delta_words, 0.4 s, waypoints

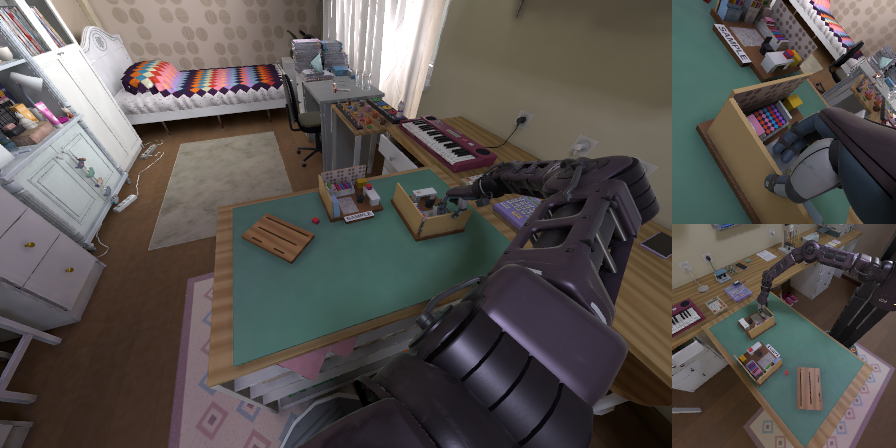R 364 495 523, 2 100 -4, -56 5 83, 22, tips 12 25 104, 21 60 107, 6 59 108, -8 34 55, -18 33 50. Base. Head -38 46. Camera 602, 0 72 69, 100 0 0

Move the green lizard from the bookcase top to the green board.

R right 7 up 41 near 3 tipaway 0 close 5t500500500i499493499m499495497r500500500l500500500 B500500500
